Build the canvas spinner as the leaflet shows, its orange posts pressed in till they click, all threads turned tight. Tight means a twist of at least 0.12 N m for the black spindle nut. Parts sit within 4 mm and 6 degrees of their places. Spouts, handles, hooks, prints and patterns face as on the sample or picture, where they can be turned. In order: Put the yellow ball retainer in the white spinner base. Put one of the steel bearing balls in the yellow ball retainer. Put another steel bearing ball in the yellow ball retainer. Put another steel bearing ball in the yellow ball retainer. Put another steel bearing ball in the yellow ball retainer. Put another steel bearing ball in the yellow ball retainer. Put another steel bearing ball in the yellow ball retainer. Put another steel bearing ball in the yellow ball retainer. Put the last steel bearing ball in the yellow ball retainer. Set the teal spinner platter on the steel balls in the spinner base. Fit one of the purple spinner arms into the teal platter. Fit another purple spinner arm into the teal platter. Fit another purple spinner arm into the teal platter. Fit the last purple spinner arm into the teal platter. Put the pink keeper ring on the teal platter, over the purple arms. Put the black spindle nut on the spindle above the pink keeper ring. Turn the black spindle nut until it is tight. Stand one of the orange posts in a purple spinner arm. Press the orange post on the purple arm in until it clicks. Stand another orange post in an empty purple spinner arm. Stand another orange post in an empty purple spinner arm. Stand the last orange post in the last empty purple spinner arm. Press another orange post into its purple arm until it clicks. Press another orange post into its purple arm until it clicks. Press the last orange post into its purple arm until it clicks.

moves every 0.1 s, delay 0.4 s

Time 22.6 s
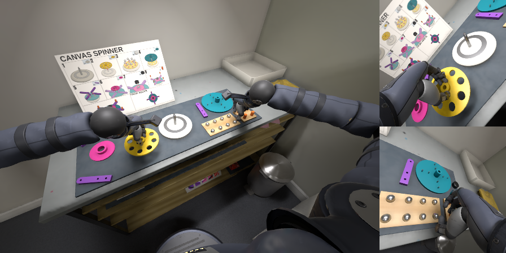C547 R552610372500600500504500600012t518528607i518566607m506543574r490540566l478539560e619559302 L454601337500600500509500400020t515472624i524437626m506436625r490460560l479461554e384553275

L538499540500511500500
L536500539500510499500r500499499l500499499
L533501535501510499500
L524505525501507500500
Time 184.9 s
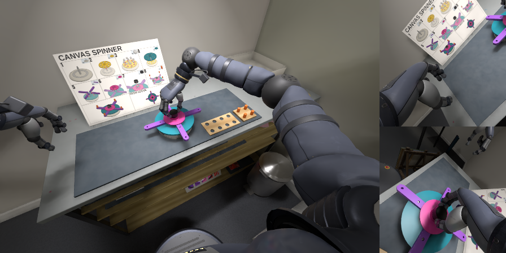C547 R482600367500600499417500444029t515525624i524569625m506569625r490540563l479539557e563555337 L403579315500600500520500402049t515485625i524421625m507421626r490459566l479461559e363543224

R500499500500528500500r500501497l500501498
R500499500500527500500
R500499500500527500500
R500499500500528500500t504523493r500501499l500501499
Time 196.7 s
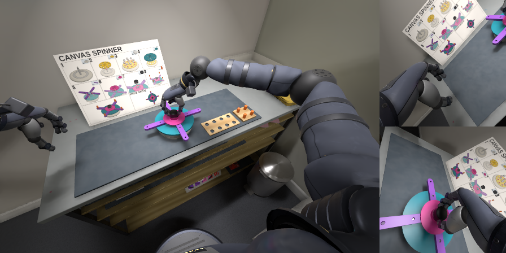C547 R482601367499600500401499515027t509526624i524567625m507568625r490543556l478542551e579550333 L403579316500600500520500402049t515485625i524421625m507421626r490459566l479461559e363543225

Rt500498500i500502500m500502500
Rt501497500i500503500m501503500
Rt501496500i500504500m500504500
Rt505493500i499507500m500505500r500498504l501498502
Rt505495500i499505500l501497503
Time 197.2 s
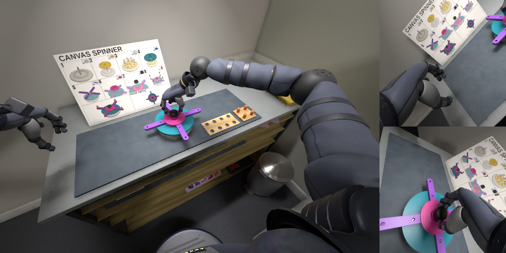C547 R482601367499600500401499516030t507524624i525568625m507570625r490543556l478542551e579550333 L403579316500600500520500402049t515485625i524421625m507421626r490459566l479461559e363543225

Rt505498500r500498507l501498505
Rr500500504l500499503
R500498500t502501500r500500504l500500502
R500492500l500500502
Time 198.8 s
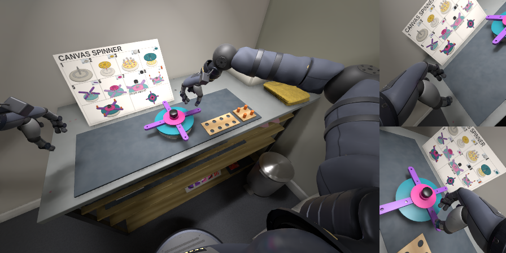C547 R503591373500600500414500551028t515524624i524567625m506567625r490540566l478539559e594544326 L403579315500600500520500402049t515485625i524421625m507421626r490459566l479461559e363543224

R545500513500518499500t500498501i500502501m500501501r500500501
R544500512500518500500t500498500i500501500
R544500512500518500500e516501483
R544500512500517499500e513499485
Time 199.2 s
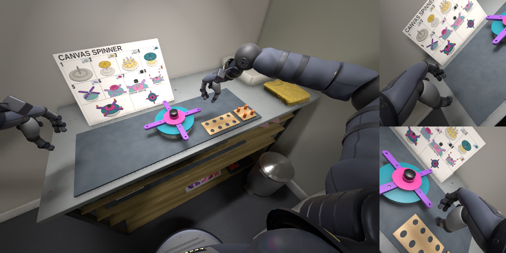C547 R523590379500600500431500572021t515529624i524565625m506565625r490540566l478539559e605544317 L403579315500600500520500402049t515485625i524421625m507421626r490459566l479461559e363543225

R544501513500517499500
R542508512500517500500
R537516511500515500500
R525526507500510499500
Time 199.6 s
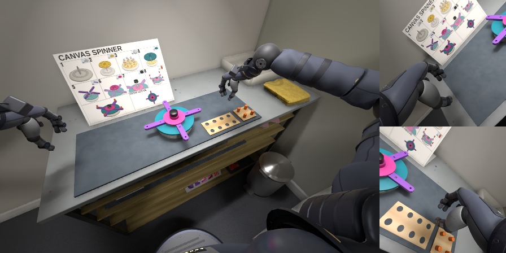C547 R542590384500600500453500588023t515528624i524565625m506566625r490540566l478539559e613546310 L403579316500600500520500402049t515485625i524421625m507421626r490459566l479461559e363543225

R513532503500505499500
R504528501
R501520500500501500500
R500510500
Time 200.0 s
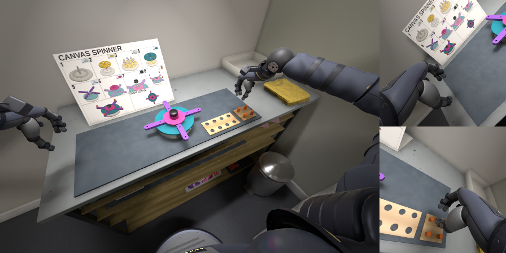C547 R560597389500600500475500597023t515528624i524566625m506566625r490540566l478539559e618548304 L403579316500600500520500402049t515485625i524421625m507421626r490459566l479461559e363543225

hold
R500500500
hold
R500501500
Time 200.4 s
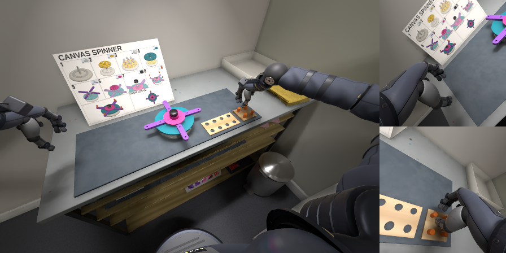C547 R561606390500600499478501597023t515528624i524566625m506566625r490540566l478539559e618550304 L403579315500600500520500402049t515485625i524421625m507421626r490459566l479461559e363543225

R499505501501499500500
R499511501
R499515501
R500516501
R500513501
R500510500
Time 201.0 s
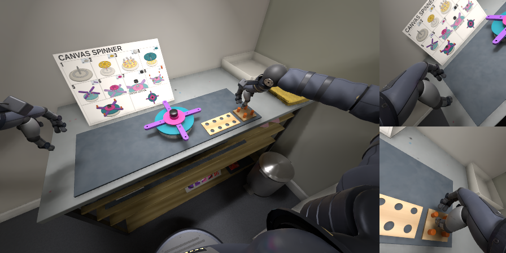C547 R561608390500600500477500597023t515528624i524566625m506566625r490540566l478539559e618551304 L403579316500600500520500402049t515485625i524421625m507421626r490459566l479461559e363543225

R499505500
R500502500500499500500
hold
Rt500503500i500497500m500495500
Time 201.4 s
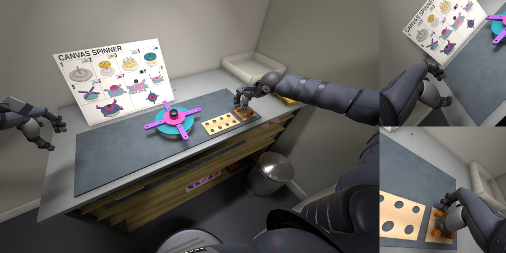C547 R561614390500600500477500597023t515528624i524566625m506566625r490540566l478539559e617552305 L403579315500600500520500402049t515485625i524421625m507421626r490459566l479461559e363543225

Rt500504500i500496500
Rm500495499
Rt500503500i500496500m500494499
Rt500503500i500496500m500495500
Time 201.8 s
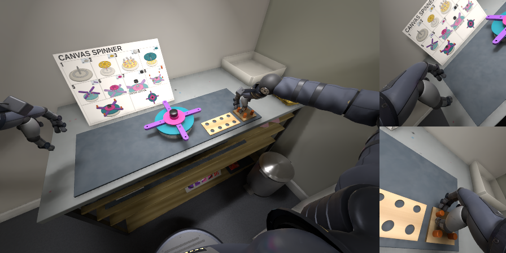C547 R561615390500600500476500597023t515528624i524566625m506566625r490540566l478539559e617552305 L403579315500600500520500402049t515485625i524421625m507421626r490459566l479461559e363543225

Rt500503500i500496500
Rt500503500i500496500m500496500
Rt500499500i500496500m500501500
Ri500495500m500501500
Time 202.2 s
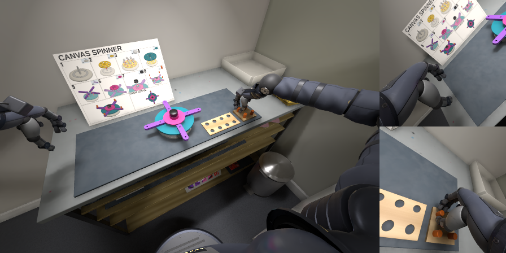C547 R561615390500600500476500597014t515531624i524561625m506560625r490540566l478539559e617552305 L403579315500600500520500402049t515485625i524421625m507421626r490459566l479461559e363543225

Rt500504499i500499499m500498499
R500500499t501511497i499497498m500494498r500500498l501500499
Rt501512497r500500497l501501497
R500498500t501509498
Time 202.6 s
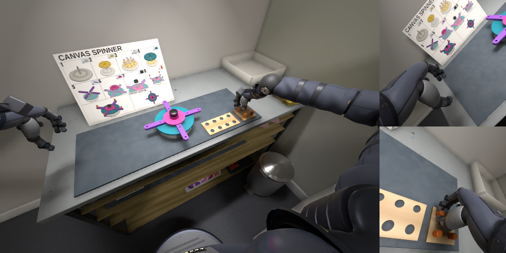C547 R561615390500600500476500597010t515532624i524557626m506557626r490540566l478539559e617552305 L403579316500600500520500402049t515485625i524421625m507421626r490459566l479461559e363543225

R500492500t501510498i499496499r500500497e501495500
R499484500t501511496i499495498m499494497r500500497l500500498
R499473500500498500500l500500498
R499464499500497500500t500511496i499494498r500500497l500500498
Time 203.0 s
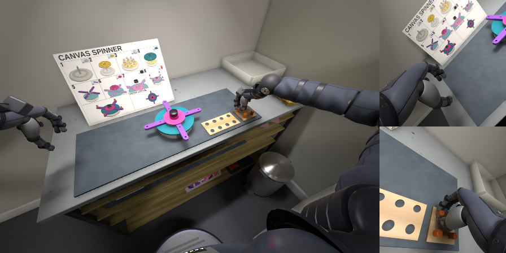C547 R561615390500600500476500597007t516534624i524557625m507556625r490540564l479540557e617552305 L403579315500600500520500402049t515485625i524421625m507421626r490459566l479461559e363543225

R495456498500495500500r500500497l500501498
R488455496500494500500
R474466491500493500500r500501497l500501498
R460481486500493500500e491490510
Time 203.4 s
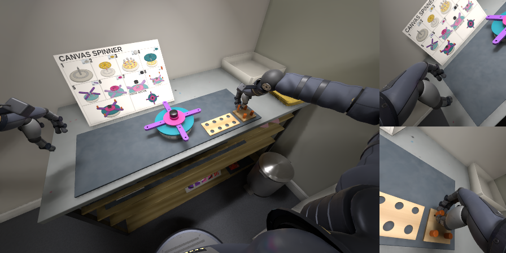C547 R561609390500600500475500597007t516535624i524557625m506556625r490540561l479540555e618551304 L403580316500600500520500402049t515485625i524421625m507421626r490459566l479461559e363543224

R452492484500494500500e487490515
R450497483500495500500r499501499l500501499
R450500482499495500500
R451501483500494500500
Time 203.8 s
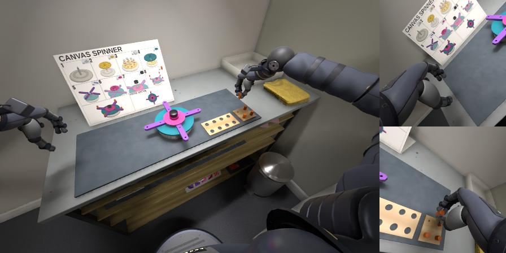C547 R555592388500600501467499594007t515535624i524556625m506556625r490540558l478541553e617548305 L403579316500600500520500402049t515485625i524421625m507421626r490459566l479461559e362543225

R451500483500494500500r500502499
R451500483500494500500
R450500483500495501500e473494521
R450500483500495501500e469492521
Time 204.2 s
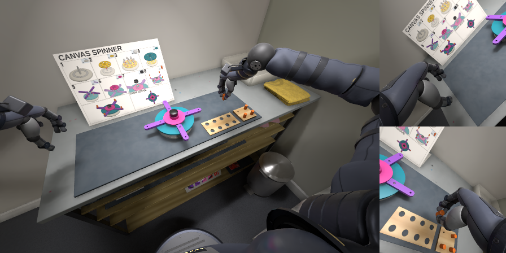C547 R534589381500600500459500591007t515535624i524556625m506556625r490541557l478542551e611544312 L403579316500600500520500402049t515485625i524421625m507421626r490459566l479461559e363543225

R451500482500494500500e468493520
R451500482500494500500e466494519
R451500483500495500500
R451500483500495500500
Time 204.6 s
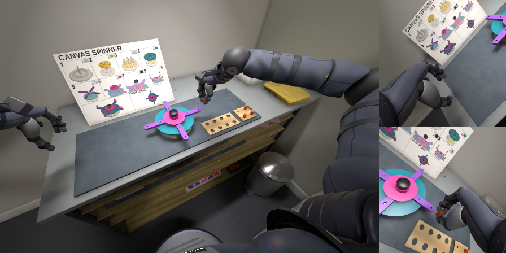C547 R510589372500600501450499587007t515535624i524556625m506556625r490543556l478542551e596541324 L403579316500600500520500402049t515485625i524421625m507421626r490459566l479461559e363543225

R451500483500494501500
R451500483500494501500e457496512
R451500483500495500500e455495510
R452501483500495500500e457496507
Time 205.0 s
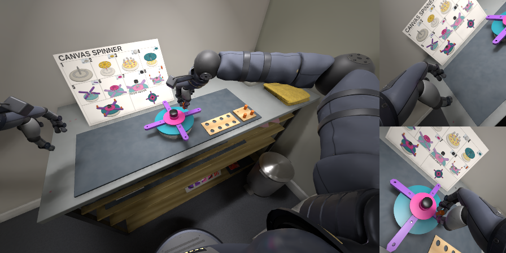C547 R491589365500600501444500583007t515535624i524556625m506556625r490543556l478542551e585539330 L403579316500600500520500402049t515485625i524421625m507421626r490459566l479461559e363543225

R458509485500495501500
R467517489501496500500
R481520494
R493518497500499501500
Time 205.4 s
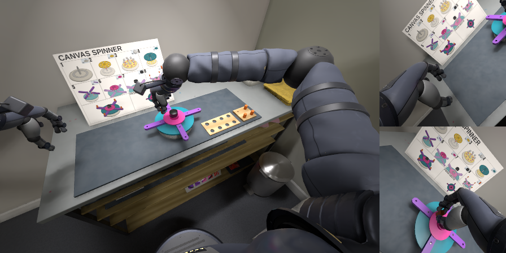C547 R469589358500600500437500578007t515535624i524556625m506556625r490543556l478542551e566538335 L403579315500600500520500402049t515485625i524421625m507421626r490459566l479461559e363543225

R500511499
hold
hold
hold
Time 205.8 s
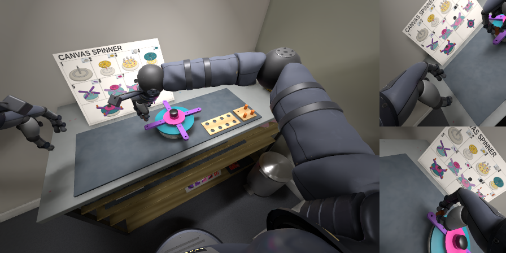C547 R455596353500600501433500574007t515535624i524556625m506556625r490543556l478542551e552541337 L403578315500600500520500402049t515485625i524421625m507421626r490459566l479461559e363543225

R500504500
R500509500
R500509500
R500506501
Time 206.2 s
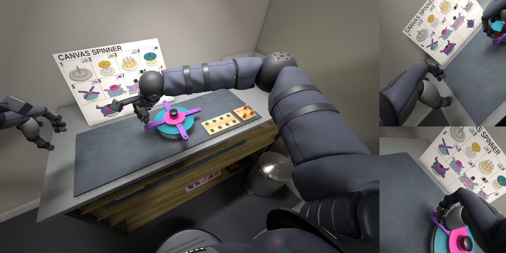C547 R455598353500600501433499574007t515535624i524556625m506556625r490543556l478542551e552542337 L403578316500600500520500402049t515485625i524421625m507421626r490459566l479461559e363543225

R500505500t500510497m500494497
R500505500
hold
R500501500
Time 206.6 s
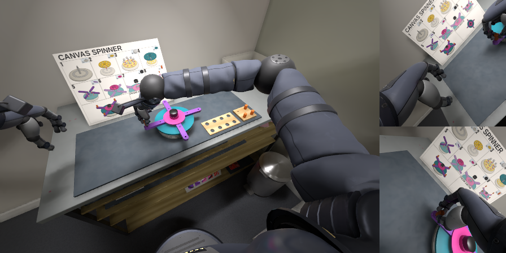C547 R455600353500600500433499574007t515535624i524556625m506556625r490543556l478542551e552543338 L403578315500600500520500402049t515485625i524421625m507421626r490459566l479461559e363543225

hold
hold
R501504500
R501509500
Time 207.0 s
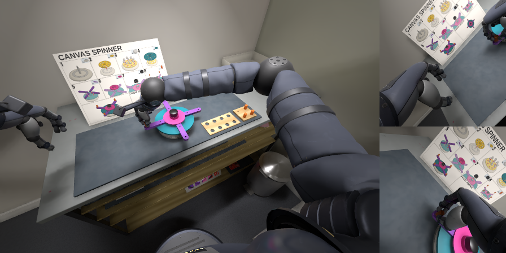C547 R455602353500600500433499574007t515534624i524556625m506556625r490543556l478542551e552544338 L403578315500600500520500402049t515485625i524421625m507421626r490459566l479461559e363543225

R500513500
R501515500t500512497i498494498m500494498e496503500
R501519500t501514496i498494498m500493498e497504500
R500517501t501516495i498494498m500493497e499508501
R502518500t502518494
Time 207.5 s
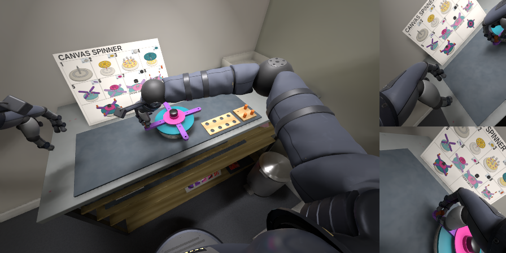C547 R454604353499600501433499574007t515534624i524556625m506555625r490543556l478542551e552545338 L403578316500600500520500402049t515485625i524421625m507421626r490459566l479461559e363543225

hold
hold
hold
hold
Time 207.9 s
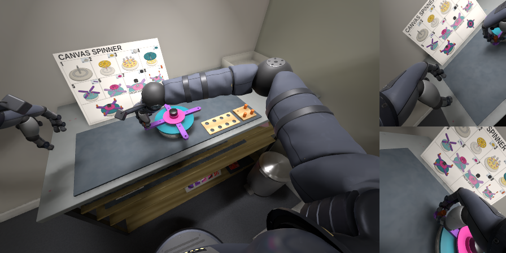C546 R454606354498600502433498574006t515533624i523554624m506553624r490543556l478542551e552547339 L403579316500600500520500402049t515485625i524421625m507421626r490459566l479461559e363543225

hold
R503512501
R503506501t503527489i498490496m499489496r500500501
R502502500t505538480i497484492m498483491
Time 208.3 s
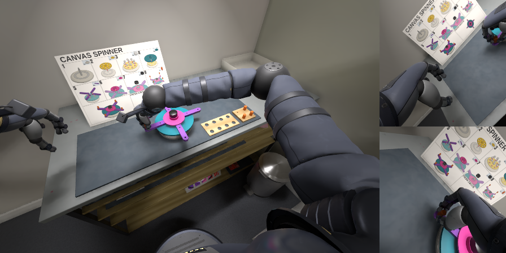C546 R454607354498600502433497574006t515533624i523554624m506554623r490543556l478542551e552548339 L403580316500600500520500402049t515485625i524421625m507421626r490459566l479461559e362543225

R502497500t503530486i498487494m499487493r499500500
R501497500t499510497i499495498m500496498r500500499
Rt498498501i500500499m499501500
Rt498497500i499501500m498502499
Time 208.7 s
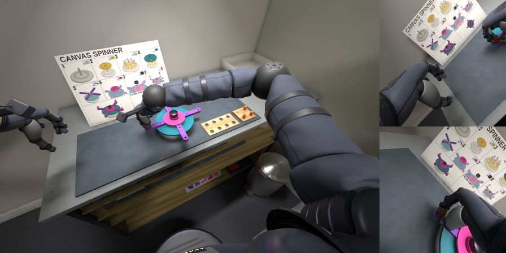C546 R454607353499600501433498574006t516534624i523554624m506554624r490543556l478542551e552548338 L403580316500600500520500402049t515485625i524421625m507421626r490459566l479461559e362543225

Rt498496500i499503500m500503499
Rt499496499i500503500m500504499
Rt499497500i500503500m500503500
Rt499499500i500503500m500504501r500499501l500499501
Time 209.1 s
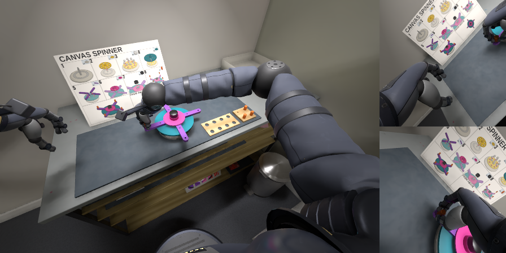C547 R454606353500600501433499574008t517533625i523556624m507555624r490543556l478542551e552547338 L403580316500600500520500402049t515485625i524421625m507421626r490459566l479461559e363543225

R500498500t499501500i500503500m500504501r500497503l500500503
R500493500i500503501m500504501r500498506l500499504
R500487500t500501500r500499504l501498506
R500484500i501502501r500500503
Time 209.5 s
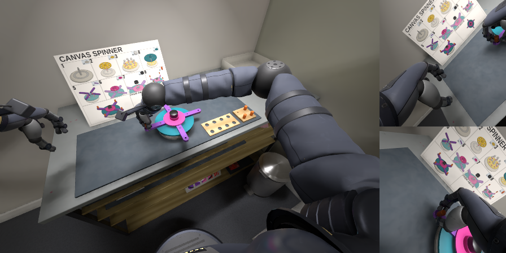C547 R454606353500600501433499574016t516529624i523559624m507559624r490543556l478542551e552547338 L403580316500600500520500402049t515485625i524421625m507421626r490459566l479461559e363543224

R499485501r500500502l500499502
R499491501r500500502l500500502
Rr500500502
Rr500500502
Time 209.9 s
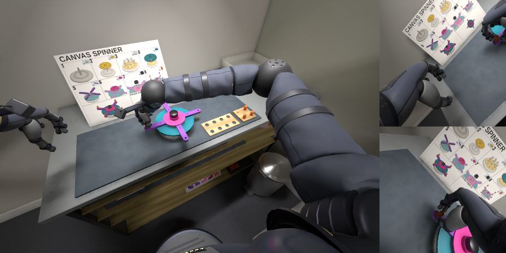C547 R454603353500600500433499574018t515530624i523563625m507563625r490541561l478541555e552546338 L403580315500600500520500402049t515485625i524421625m507421626r490459566l479461559e363543224

Rt500504500i500495500m500497501r500500503l501499501
R500500500i500494500m500496501
Rt500504500i500494499m500496500
Rt500504500i500494500m500494500
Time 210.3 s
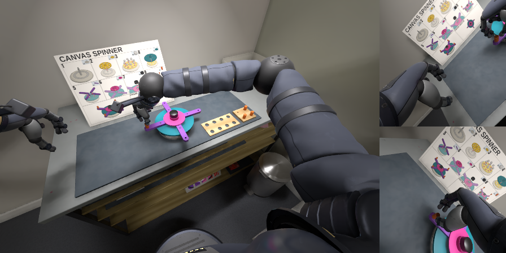C547 R454599353500600500433499574019t515530624i524563626m507563625r490540564l478540559e552544338 L403580315500600500520500402049t515485625i524421625m507421626r490459566l479461559e363543224

Rt500504500i500494500m500494500
Rt500504500
R500500500t500504500i499495499m500494499
Rt500504500
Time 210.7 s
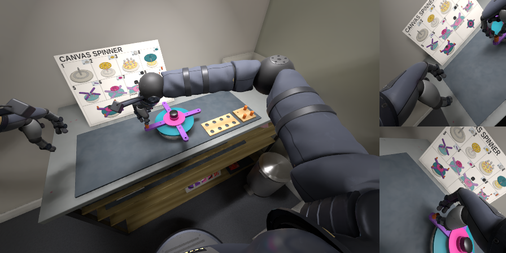C547 R454599353500600501433499574010t515534624i524557625m507560625r490540566l479539560e552544338 L403580315500600500520500402049t515485625i524421625m507421626r490459566l479461559e363543224

R500501500t500504500i500498500m500497500
R500504500t500504500
R500507500t501509496i499495498m499495498r500500499l500500499
R501509499t502520492i497490496m499490495r500500497l500500498
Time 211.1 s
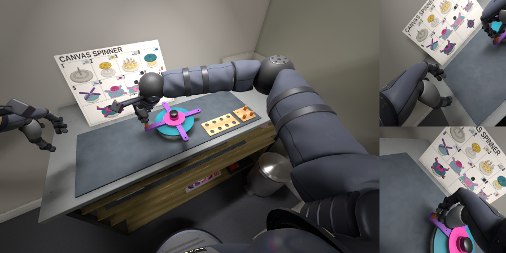C547 R454599353500600501433499574000t515538624i524551625m507553625r490540566l479539560e552544338 L403580315500600500520500402049t515485625i524421625m507421626r490459566l479461559e363543224

R502511499t501514494i498493497m499492496l500500497e499501500
R502514499t500508497i499497499m499495498r500500497e498501500
R502517498499500499500t500507498l500501498e499506500
R502520498i499498499m500497499e499510501 Le500501500
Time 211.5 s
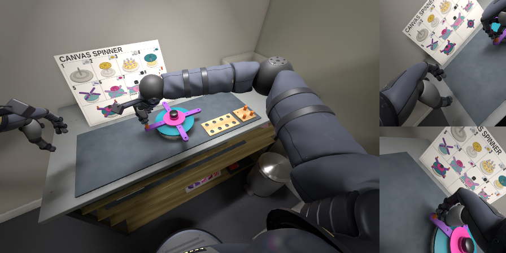C547 R454601353499600501433499574000t515540624i524549625m506551625r490540566l479539559e552545338 L403580316500600500520500402049t515485625i524421625m507421626r490459566l479461559e363543225

R502522499t501508498m500498500l500501500
hold
Rt500509497i498494498m500497499
R503519502t500508497m500495497l501500500
